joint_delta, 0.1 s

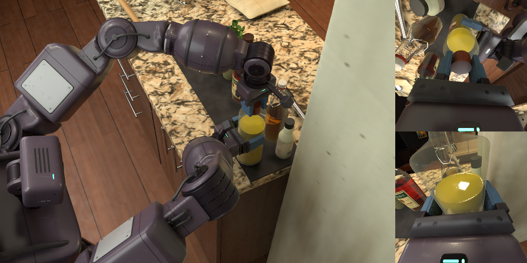R joints 128 24 -121 93 -164 80 -46, 766 64 143, 100 3 -1, 3 -100 1, 79. L joints 136 38 -114 60 133 -82 138, 764 64 253, 0 -1 -100, -99 -16 0, 36. Torso joints 176. Camera 316 -601 1198, 23 55 -80, 91 -42 -3

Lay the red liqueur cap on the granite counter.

R500501500500500501501490 L516493469496524502643464
